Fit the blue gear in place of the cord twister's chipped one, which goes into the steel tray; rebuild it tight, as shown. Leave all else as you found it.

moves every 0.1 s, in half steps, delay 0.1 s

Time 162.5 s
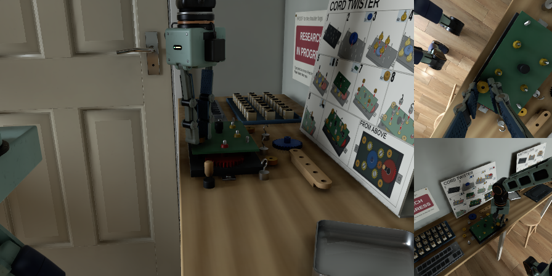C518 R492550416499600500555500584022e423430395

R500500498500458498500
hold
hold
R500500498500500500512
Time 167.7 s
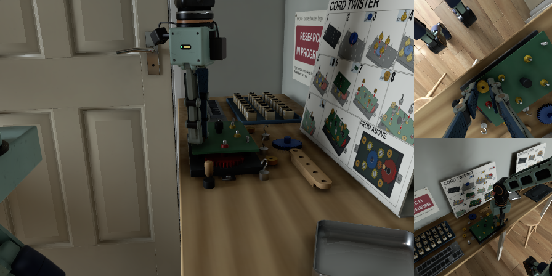C518 R492549416500600500526500597022e422430393

hold
hold
R500498500500500500500
hold
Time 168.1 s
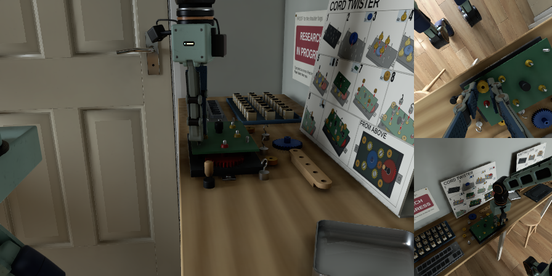C518 R492548416500600500522500598022e422430393

R500496500500504500500
R502484498500520500500
R507470493500540500500
R518476480500564500500
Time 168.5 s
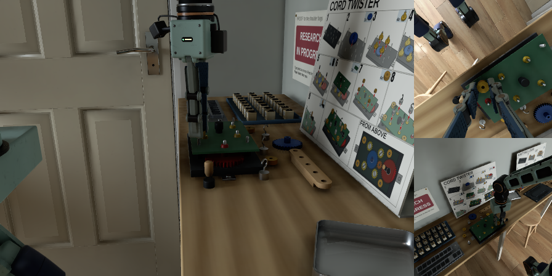C518 R493545415500600500532500595022e421430393

R529490467500582500500
R540496458500592500500
R544498453500596500500
R543500451500600500500
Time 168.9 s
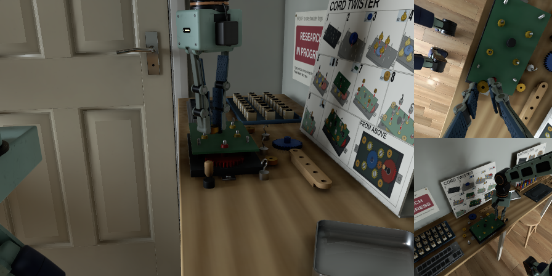C518 R499543408500600500582500557022e423431393

R543502451500600500500
R544500453498598500500
R544500453498600500500
R542500454500600500500
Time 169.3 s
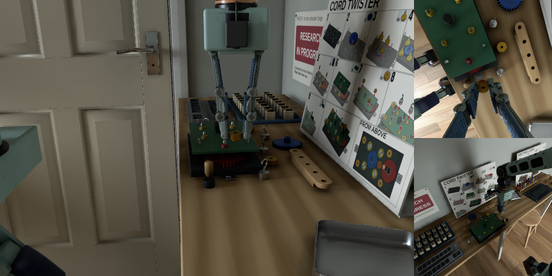C518 R509543397500600500599500485022e430433392

R543500451500600500500
R540506456500598500500
R536514460500602500500
R525526473500600500500
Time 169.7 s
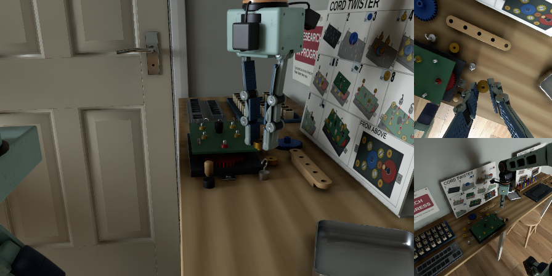C518 R518544387500600500560501420022e437437392

R516538482498592500500
R507554491498560498500
R502560498500526498500
R500550500500508500500
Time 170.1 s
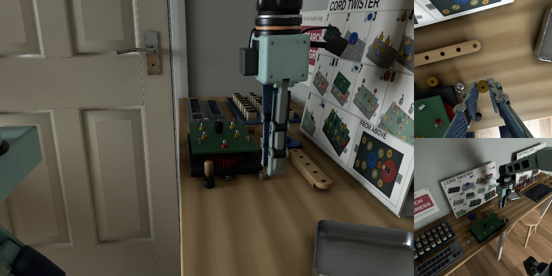C518 R521554384500600500509500400022e444441393

R500536500
R498518500
R498506500
R500502500
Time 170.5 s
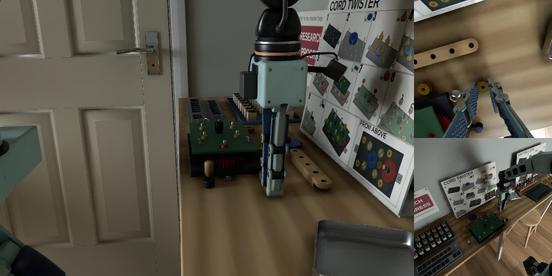C518 R521560384500600500507500400022e447444393

hold
hold
R500502500500500500511
hold
hold
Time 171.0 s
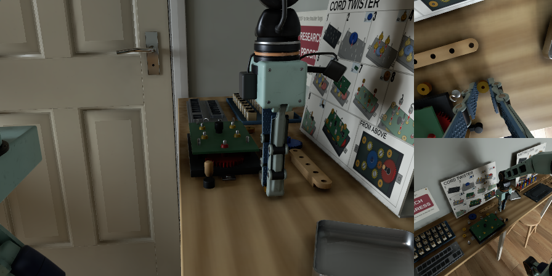C518 R521561384500600500507500400032e447444393

hold
R500486500
R500464500
R500444502500500500496
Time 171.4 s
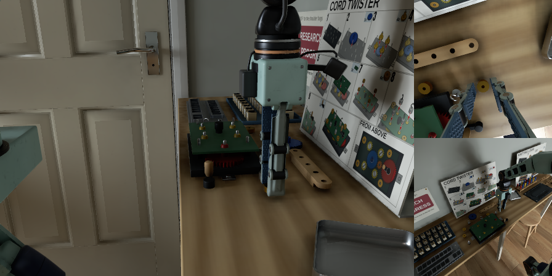C518 R521558384500600500507500400033e447444393

R499434506
R494438517
R487452533
R481472554
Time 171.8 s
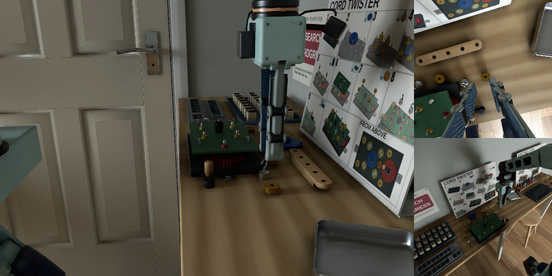C518 R520545386500600500507500400029e441439394

R473488573
R467496588
R467500590
R467500590
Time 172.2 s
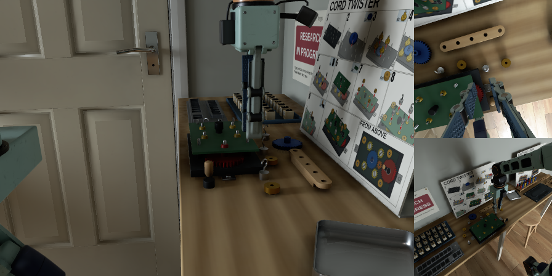C518 R514542403500600500507500400029e435436399

R467500590
R467500590
R465502592
R472500577
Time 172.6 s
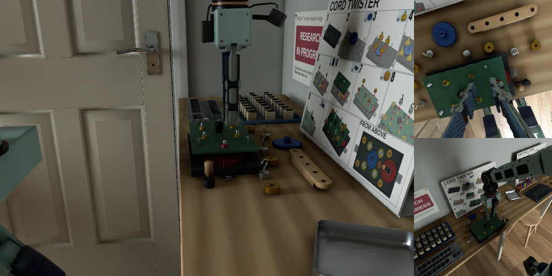C518 R507543423500600500507500400029e430434405

R478500561
R485500536
R494500517
hold
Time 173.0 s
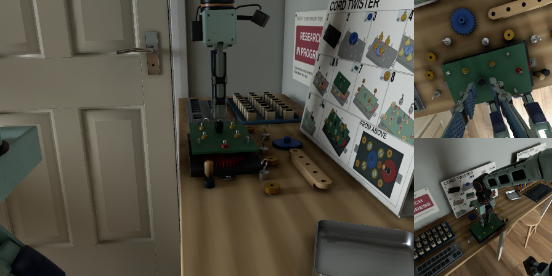C518 R502543434500600500507500400029e428433408

hold
hold
R500518500
R500534500
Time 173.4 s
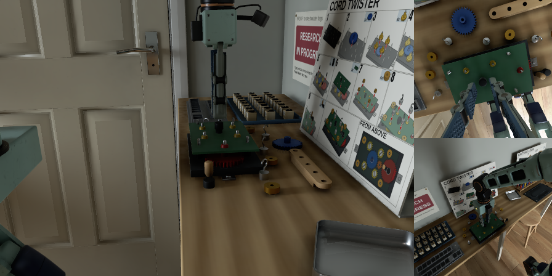C518 R502544435500600500507500400029e429434409

R500536500
R500526500
R500516500
R500506500
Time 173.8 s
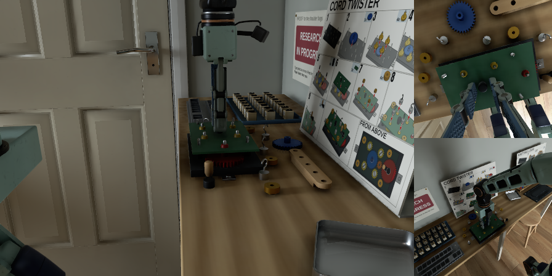C518 R502550435500600500507500400029e431435409

hold
R500500500500500500470
hold
hold
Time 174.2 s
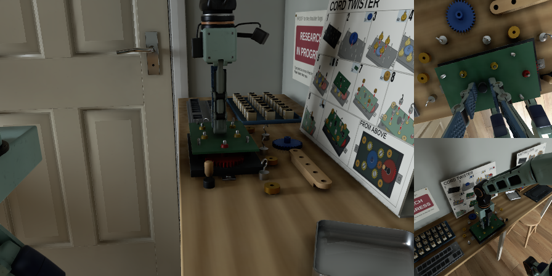C518 R502550435500600500507500400023e431435409

hold
hold
hold
R500496500
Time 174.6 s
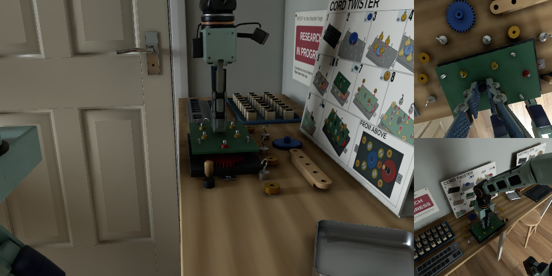C518 R502550435500600500507500400016e431435409

R500484500
R500468500
R500460498
R499460492
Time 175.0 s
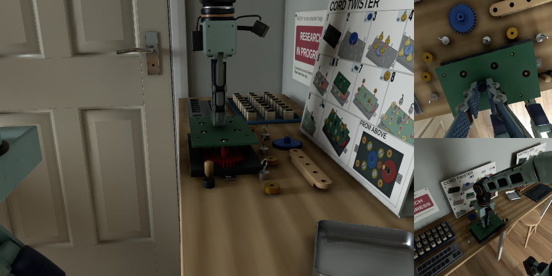C518 R502546435500600500507500400016e430434409

R499470474
R501484452
R503494425
R501498405
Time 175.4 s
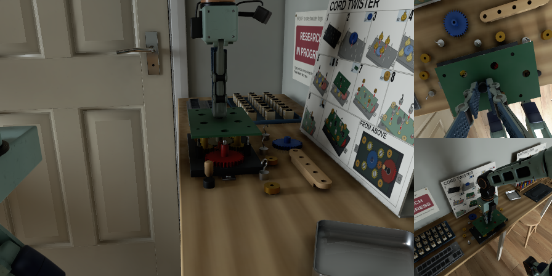C518 R503541427500600500507500400016e426432406

R500500400
R500498400
R500498396
R500498398
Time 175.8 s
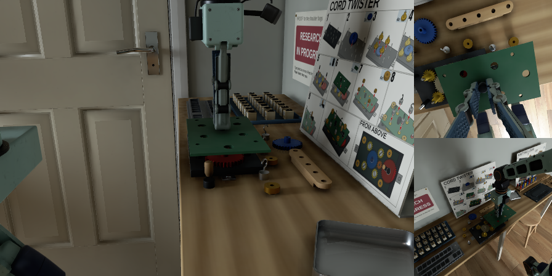C518 R502541404500600501507501400016e424431400

R502498397
R502498397
R500500398
R500500400
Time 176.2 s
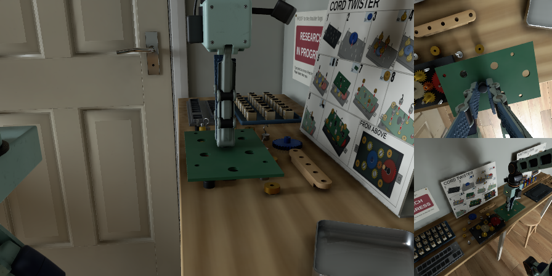C518 R503541382499600501507501400016e425431395

R501502413
R501508434
R500528462
R500546482498500498500
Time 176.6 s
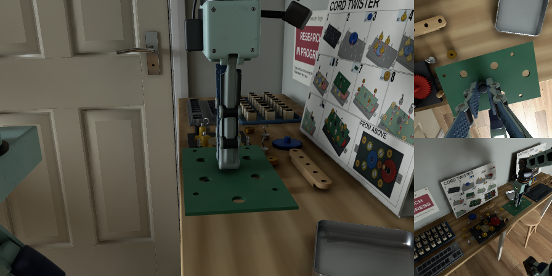C518 R502543365499600500507501400016e428433390

R499562494
R498564498
R500552500
R500534500
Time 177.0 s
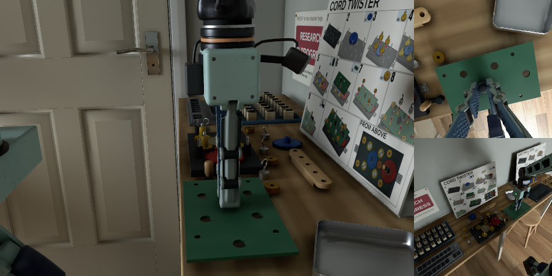C518 R502556363500600500507500400016e434436388

R500518500
hold
hold
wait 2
R498502502500500500513
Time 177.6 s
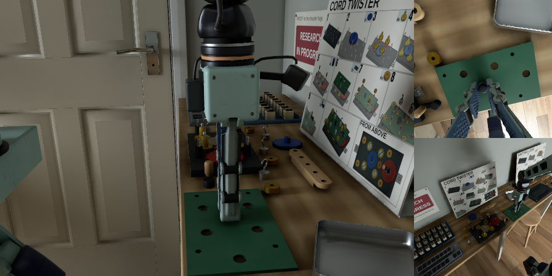C518 R503559363500600500507500400016e436437387

hold
hold
hold
hold
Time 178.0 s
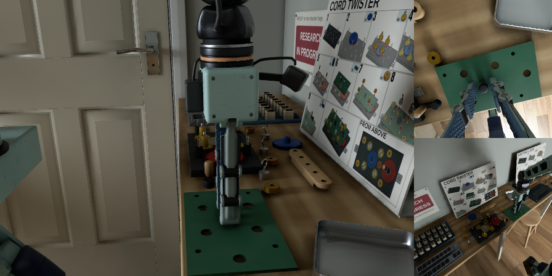C518 R502560364500600500507500400030e436437388

hold
R502486498
R502460500
R499440508500500500496
R500434520
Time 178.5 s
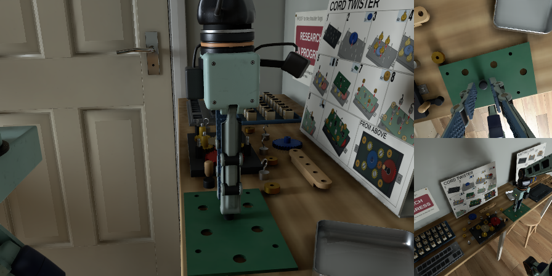C518 R503554364500600500507500400030e434436388

R500448542
R501470568
R499486589
R498496601
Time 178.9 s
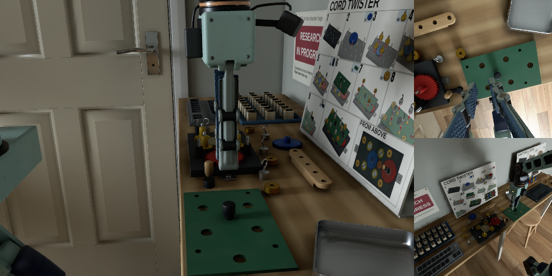C518 R502544378500600500507500400026e426432393

R499500607
R501500606
R500500604
R499500607
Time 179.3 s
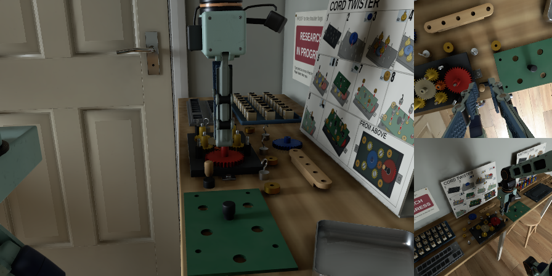C518 R502544399500600499507499400026e425431398

R499500607
R501500608502500502500
R500500602
R499502589
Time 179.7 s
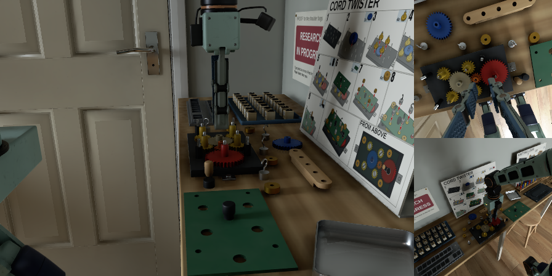C518 R503544422500600500507500400026e427432404

R499504566
R500512536
R501512514
R500506504
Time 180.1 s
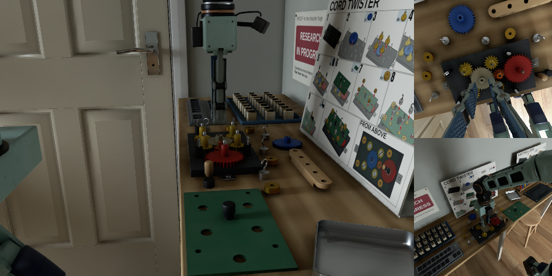C518 R502546434500600500507500400026e429434409

hold
hold
hold
R500522500
R500542500
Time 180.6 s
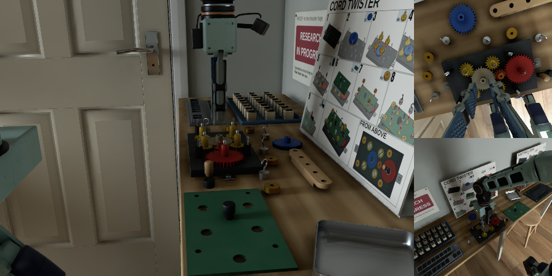C518 R502546435500600500507500400026e430434409

R500546500
R500534498
R498518498
R500508500
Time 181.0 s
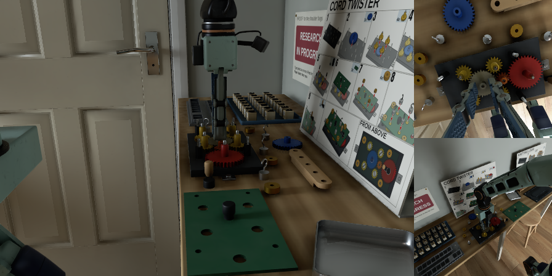C518 R502555435500600500507500400026e433436410

hold
hold
R500500500500500500474
hold
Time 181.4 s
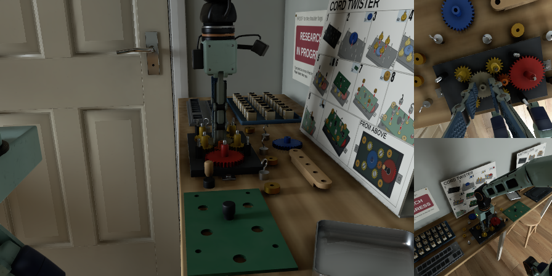C518 R502556435500600500507500400026e434436410

hold
hold
hold
hold
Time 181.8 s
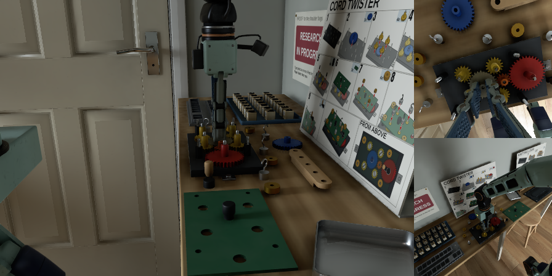C518 R502556435500600500507500400013e434436410

R500496500
R500478500
R500460500
R500450500
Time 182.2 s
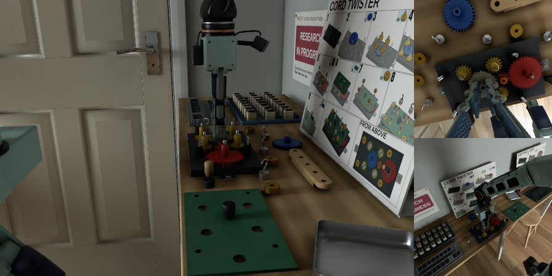C518 R502552435500600500507500400013e433436410

R500450498
R503456490
R508468475
R519484450
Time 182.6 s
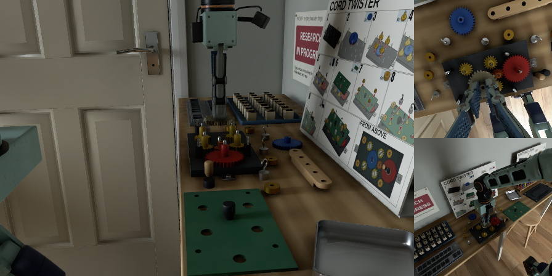C518 R503542433500600500507500400013e428433408

R527496427
R531502410
R532500402
R534500400
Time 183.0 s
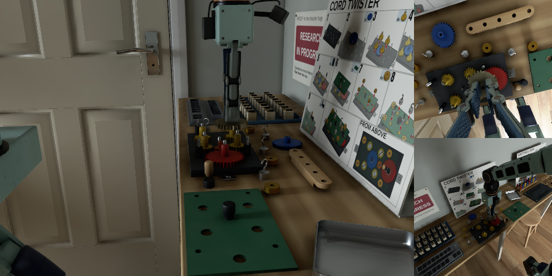C518 R509541416499600500507501400013e430434404

R534500400498500498500
R536500398
R534500400
R534500402
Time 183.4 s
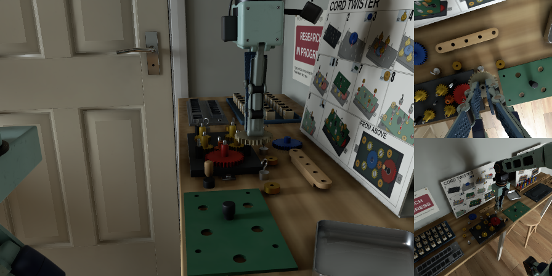C518 R516541394500600500507500400013e435436398

R534500400
R534500402
R534500402
R534500400
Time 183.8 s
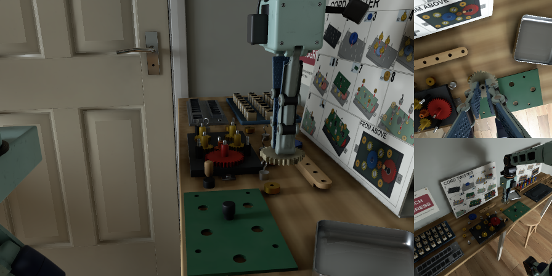C518 R523541372499600500507500400013e442440391

R534502400500500498500
R534502402
R534502402
R530510417
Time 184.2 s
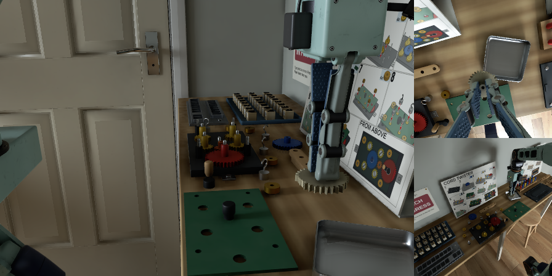C518 R531541350500600500507500400013e450448381

R522522437
R514534462
R508540479
R503526494
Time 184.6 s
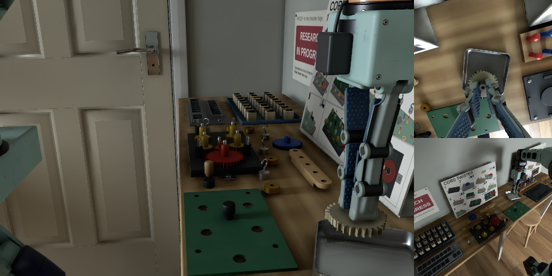C518 R535547338500600501507501400013e457457373

hold
hold
hold
hold
R502504500
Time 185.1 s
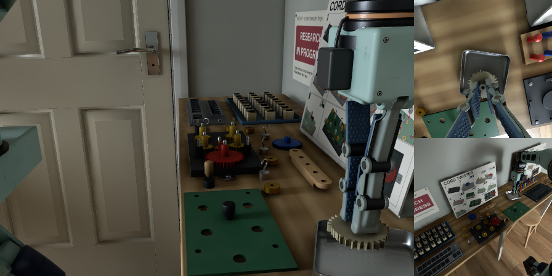C518 R535549337500600500507500400013e457458373

R504508498
R506510497
R506510497
R504510498
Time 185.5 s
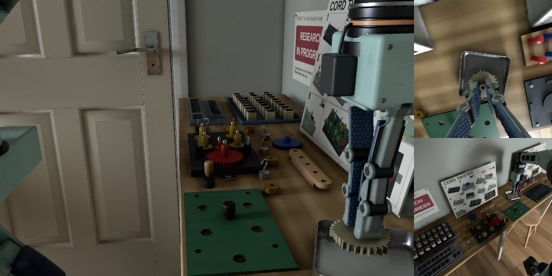C518 R536551337500600500507500400013e458459372

R504510498
R504510500
R502510500
R500510500
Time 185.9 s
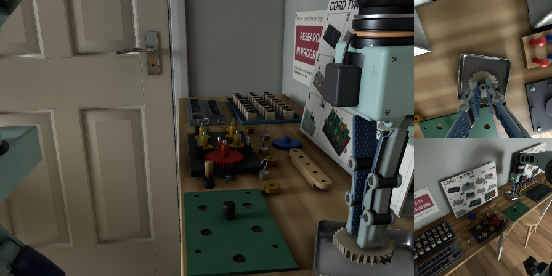C518 R537553337500600500507500400013e459461372

R500512500
R500512500
R500512500
R500510500
